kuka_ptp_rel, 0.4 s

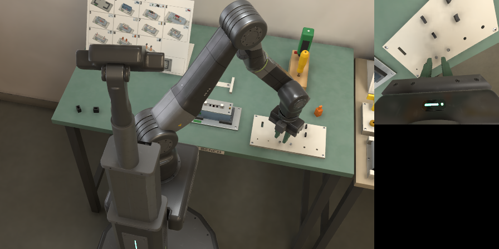R joints 54 44 97 0 39 -24, 271 -408 48, 0 0 -100, -50 -87 0, 23. Torso joints 509. Base. Camera -758 -253 1432, 59 11 -80, 20 -98 2

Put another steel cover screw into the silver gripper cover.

PTP_REL {A1 -0.09, A2 1.81, A3 0.26, A4 -0.01, A5 -2.07, A6 0.10}
